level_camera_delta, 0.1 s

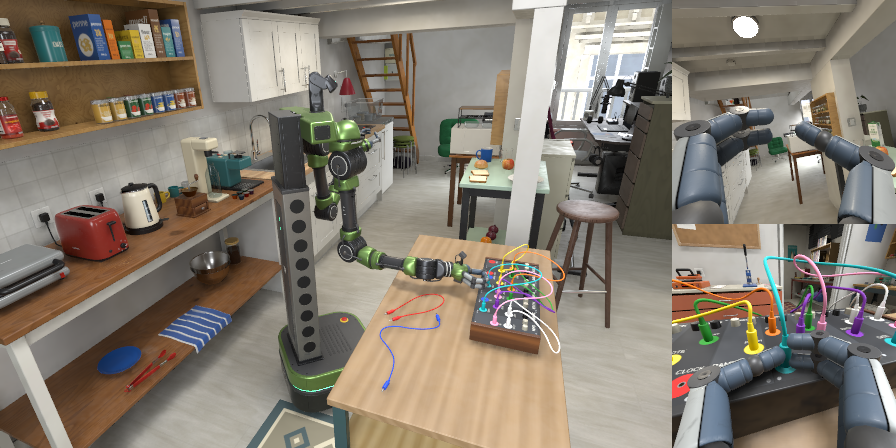R 523 795 1271, 77 5 -63, -63 -8 -78, 2, tips 0 -8 125, 12 11 130, -12 11 130. L 193 428 2356, 48 -51 71, 87 22 -44, 21, tips 0 20 130, 12 -18 131, -12 -18 131. Base. Camera 877, -2 39 92, 100 5 0

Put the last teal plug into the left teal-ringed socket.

R498515501501500501498t500518486i500482488m500481488 L501500499500500500499t500500500i500500500m500499500 B500500500
